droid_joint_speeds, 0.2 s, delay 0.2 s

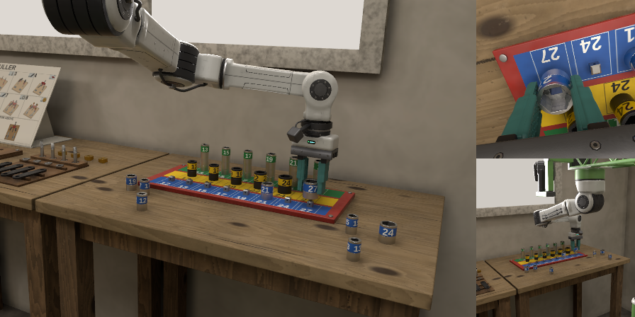R joints -17 73 94 87 -74 -85 -68, 757 -253 48, 0 0 -100, 7 100 0, 36. Torso joints 480. Base. Camera -248 -522 356, 88 40 -24, 42 -91 4

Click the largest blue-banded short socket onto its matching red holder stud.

[0.03, -0.03, 0.02, -0.04, 0.06, 0.02, -0.05, 1.00, 0.000, 0.000, 0.000, 0.00]
